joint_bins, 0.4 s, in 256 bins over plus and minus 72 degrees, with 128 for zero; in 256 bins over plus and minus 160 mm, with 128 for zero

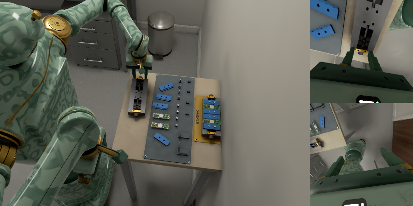R joints 136 54 -95 125 -98 120 -148, 348 -212 1155, 0 0 -100, 0 -100 0, 110. L joints 71 73 -74 129 110 -106 3, 367 312 905, 0 1 -100, -100 -7 0, 41. Torso joints 305. Base. Camera 525 -419 1804, -6 55 -83, 99 13 1

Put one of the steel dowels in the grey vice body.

128 128 128 128 128 128 128 255 138 115 127 111 136 120 153 14 128 128 128 128
